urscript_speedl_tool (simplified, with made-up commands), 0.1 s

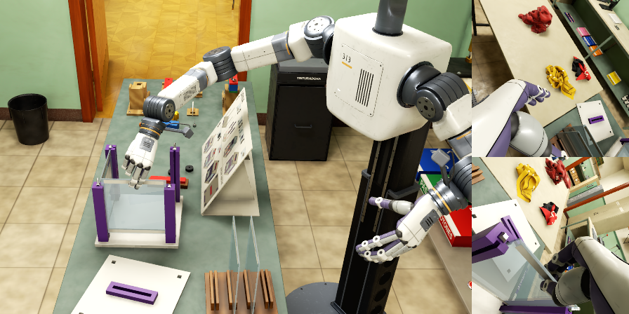R -241 907 1239, -39 91 -12, 4 -11 -99, 0, tips 15 39 124, 24 51 125, 6 51 125, -10 43 56, -20 38 54. L 308 711 858, -73 49 48, 31 -39 87, 96, tips 15 12 123, 21 -106 124, 4 -106 125, -13 -107 122, -28 -104 102. Base. Camera 1134, 3 54 84, 100 -5 0

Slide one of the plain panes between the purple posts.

right: speedl(in_tool([0.019, -0.001, 0.051, 0.00, 0.00, 0.00]), a=5)
right: rq_move(255)
right: set_thumb([0.000, 0.000, 0.000])
right: set_index([0.000, 0.000, 0.000])
right: set_middle([0.000, 0.000, 0.000])
right: set_ring([0.000, 0.000, 0.000])
right: set_little([0.000, 0.000, 0.000])
left: speedl(in_tool([0.000, 0.000, 0.000, 0.00, 0.00, 0.00]), a=5)
left: rq_move(0)
left: set_thumb([0.000, 0.000, 0.000])
left: set_index([0.000, 0.000, 0.000])
left: set_middle([0.000, 0.000, 0.000])
left: set_ring([0.000, 0.000, 0.000])
left: set_little([0.000, 0.000, 0.000])
set_base([0.000, 0.000, 0.00])
